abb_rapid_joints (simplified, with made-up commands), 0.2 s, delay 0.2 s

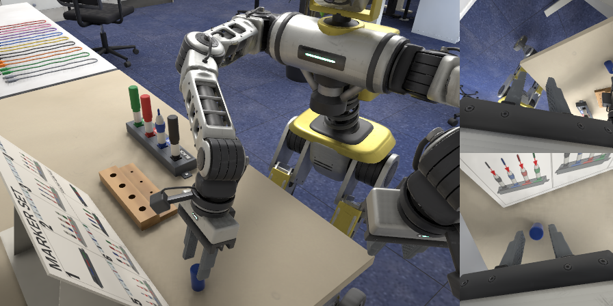R joints 96 -11 -111 48 -85 74 -106, 566 58 65, 24 -7 -97, -27 -96 0, 42. L joints 111 51 -104 70 -59 109 58, 453 322 210, -31 -22 -92, 58 -82 0, 35. Torso joints 342. Base. Camera 854 387 601, -62 -54 -57, -66 75 1
T_ROB_R: MoveAbsJ [96.2,-10.5,-110.9,47.9,-84.8,73.8,-105.8], v10, fine, tool0;
T_ROB_R: g_MoveTo 41.9;
T_ROB_L: MoveAbsJ [111.4,50.8,-104.5,70.5,-59.1,109.3,58.1], v10, fine, tool0;
T_ROB_L: g_MoveTo 35.5;
Set_torso [341.7];
Set_base [0.0,0.0,0.0];

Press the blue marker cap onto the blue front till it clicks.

T_ROB_R: MoveAbsJ [92.7,-11.5,-112.5,46.1,-86.4,71.2,-105.4], v80, fine, tool0;
Set_base [0.1,-0.1,0.0];
